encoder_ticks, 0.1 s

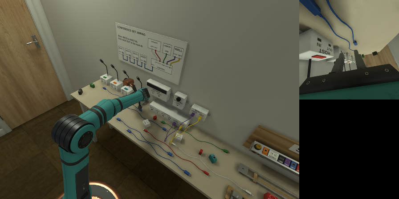R joints -20 10 102 52 61 -96, 695 389 91, -1 73 -69, -100 -2 0, 31. Base. Camera 180 -367 880, 53 54 -65, 74 -67 5
1825,2165,3213,2636,2746,960,31,0,0,2048

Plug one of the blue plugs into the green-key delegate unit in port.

1772,2207,3183,2641,2792,904,31,0,0,2048
